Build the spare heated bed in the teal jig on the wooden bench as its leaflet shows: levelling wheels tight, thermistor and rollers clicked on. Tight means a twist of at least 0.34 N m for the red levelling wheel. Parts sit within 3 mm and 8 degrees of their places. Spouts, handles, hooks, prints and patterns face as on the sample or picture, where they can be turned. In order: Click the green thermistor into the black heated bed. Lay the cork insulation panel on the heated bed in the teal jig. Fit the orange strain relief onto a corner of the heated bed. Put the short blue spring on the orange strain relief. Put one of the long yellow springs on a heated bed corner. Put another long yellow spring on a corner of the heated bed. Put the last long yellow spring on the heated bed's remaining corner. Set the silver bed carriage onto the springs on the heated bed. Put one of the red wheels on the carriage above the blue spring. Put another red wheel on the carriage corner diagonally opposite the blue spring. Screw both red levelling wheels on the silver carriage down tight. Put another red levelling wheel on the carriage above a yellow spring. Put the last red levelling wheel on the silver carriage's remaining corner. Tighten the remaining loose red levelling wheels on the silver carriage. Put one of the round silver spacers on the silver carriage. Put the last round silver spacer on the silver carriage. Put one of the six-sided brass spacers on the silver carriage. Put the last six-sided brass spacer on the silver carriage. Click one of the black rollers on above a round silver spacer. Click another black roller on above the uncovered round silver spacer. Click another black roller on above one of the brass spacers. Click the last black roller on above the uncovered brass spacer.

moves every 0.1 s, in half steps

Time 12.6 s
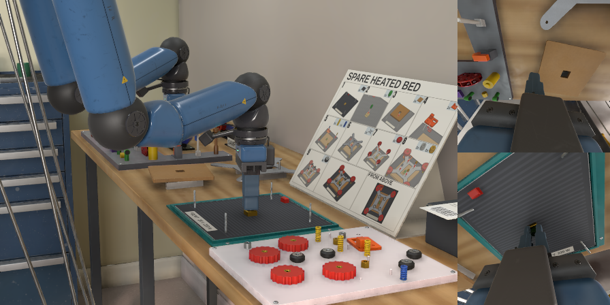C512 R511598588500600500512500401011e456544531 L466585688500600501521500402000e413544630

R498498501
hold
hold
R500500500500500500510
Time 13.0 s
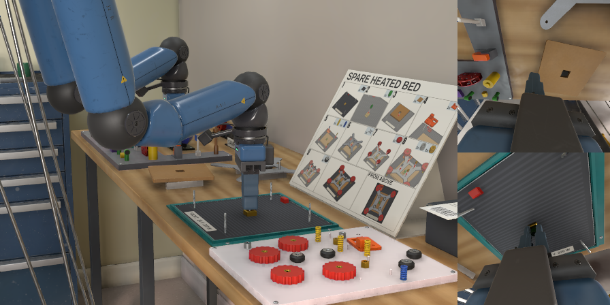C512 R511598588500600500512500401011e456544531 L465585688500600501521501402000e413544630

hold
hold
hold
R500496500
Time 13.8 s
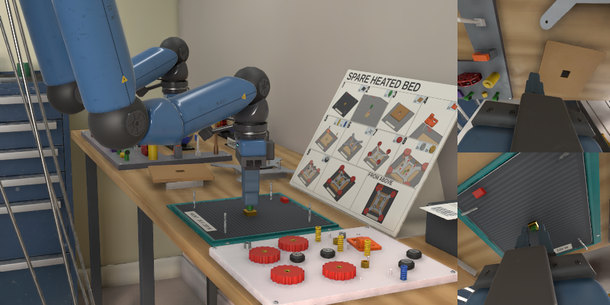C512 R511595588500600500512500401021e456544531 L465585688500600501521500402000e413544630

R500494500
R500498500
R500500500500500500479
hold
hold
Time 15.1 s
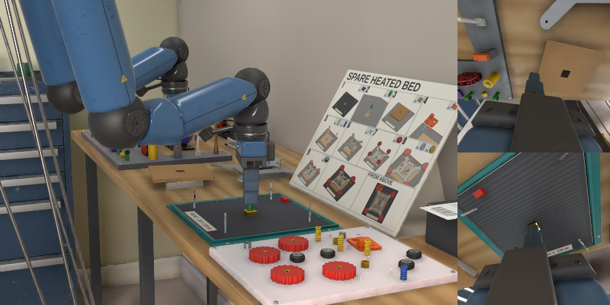C512 R511596588501600500512500401000e456544531 L465585688500600501521501402000e413544630

R499534498
R499542498
R499544498
hold
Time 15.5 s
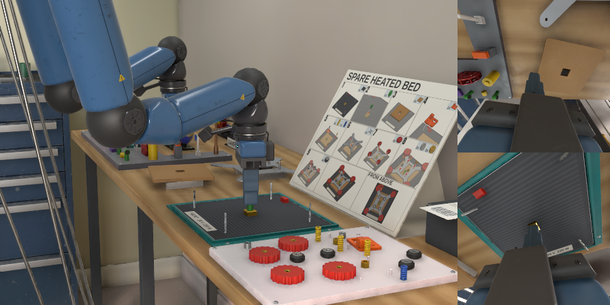C512 R511596588501600500512500401000e456543531 L465585687501600501521501402000e413544630

R499536496
R505504502500500500510 L508504504
R506504504500500500505
hold
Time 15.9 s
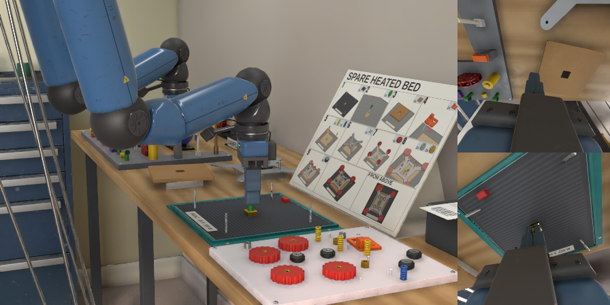C512 R512596590501600500512500401010e456544531 L466585688500600500521500402000e413544630

hold
hold
R500502500500500500521
R500492500
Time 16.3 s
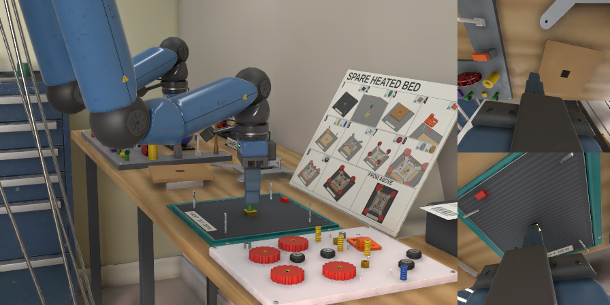C512 R512595589501600500512500401000e456544531 L465585688500600501521501402000e413544630

R498480501
R495464508
R487456518
R472468540500498500500
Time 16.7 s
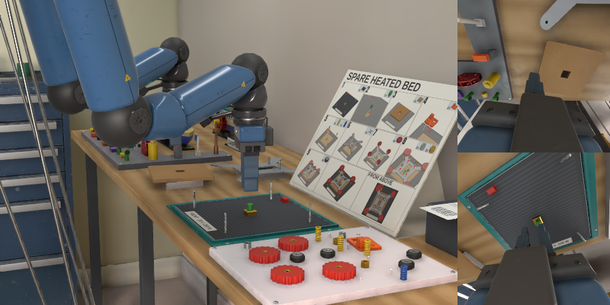C512 R510588592501600500512500401021e457543533 L466585688500600501521501402000e413544630

R457488563501496502479
R446498580501496502500
R442500586500496500500
R441500588500496500500
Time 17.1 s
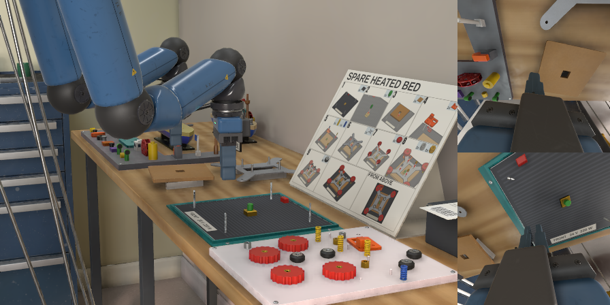C512 R498587610501600500515500401003e457541541 L466585688500600501521501402000e413544630

R439500589501496502500
R438498587501496502500
R440498586
R443500583503496501500
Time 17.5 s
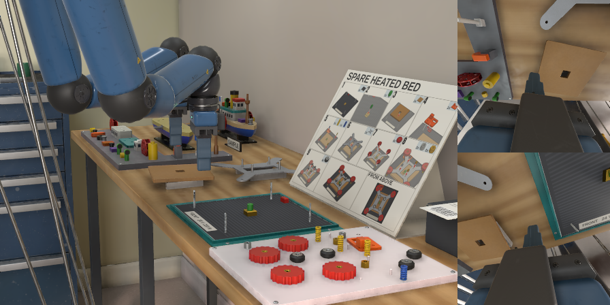C512 R485587629500600500518500402000e456536553 L466585688500600501521501402000e413544630

R446500580
R456498565501498502500
R465498549500498500500
R476500532
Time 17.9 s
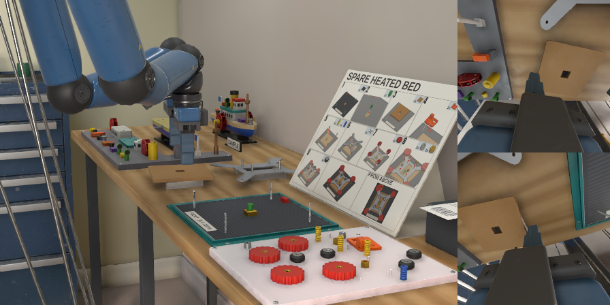C512 R475587643500600500520500402000e454530565 L466585688500600501521500402000e413544630

R487500518
R495498508503498501500
hold
hold
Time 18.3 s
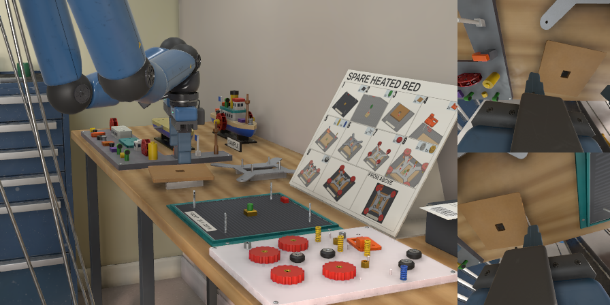C512 R474587644500600501521501402000e454529567 L466585688500600501521501402000e413544630

hold
R500500500
R500504500 L498506501
R500514500 L498514501
R502526499498500501500 L498528501
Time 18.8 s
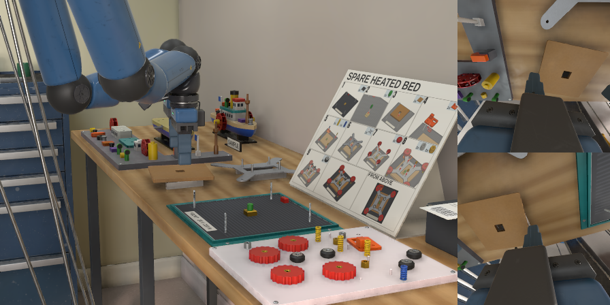C512 R474588644500600501521501402000e454529567 L465587688500600500521500402000e413544630

R502536499 L496542501
R501540502 L496546501
R499536503 L498540501
R500524504 L501528497
